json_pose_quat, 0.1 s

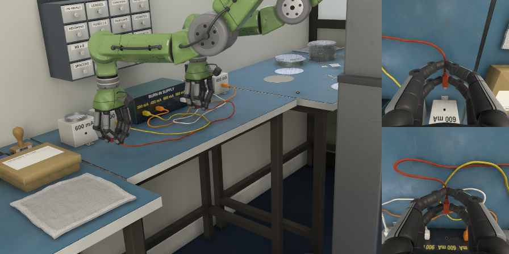R 484 -16 811, 1 -1 -100, -4 100 -1, 0, tips 18 -3 146, 18 7 147, -18 13 146, -18 -10 146. L 490 341 810, 3 0 -100, 1 100 0, 0, tips 19 3 146, 18 -7 147, -18 -12 146, -18 12 146. Base. Camera -485 1035 1248, 66 -67 -34, -73 -68 -7
{"right": {"position": [0.484, -0.016, 0.811], "rotation": [0.003, -0.020, 1.000, -0.004], "gripper": 0.000, "thumb": [0.018, -0.003, 0.146], "index": [0.018, 0.007, 0.147], "middle": [-0.018, 0.013, 0.146], "ring": [-0.018, -0.010, 0.146]}, "left": {"position": [0.490, 0.341, 0.810], "rotation": [0.017, 0.006, 1.000, 0.000], "gripper": 0.000, "thumb": [0.019, 0.003, 0.146], "index": [0.018, -0.007, 0.147], "middle": [-0.018, -0.012, 0.146], "ring": [-0.018, 0.012, 0.146]}, "base": [0.000, 0.000, 0.000]}

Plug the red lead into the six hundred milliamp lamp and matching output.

{"right": {"position": [0.485, -0.013, 0.805], "rotation": [0.008, -0.029, 1.000, -0.003], "thumb": [0.018, 0.021, 0.132], "index": [0.018, -0.027, 0.124], "middle": [-0.018, -0.019, 0.127], "ring": [-0.018, 0.021, 0.127]}, "left": {"position": [0.490, 0.343, 0.807], "rotation": [0.016, 0.028, 0.999, -0.001], "thumb": [0.019, -0.020, 0.132], "index": [0.018, 0.029, 0.123], "middle": [-0.018, 0.021, 0.127], "ring": [-0.018, -0.020, 0.127]}}
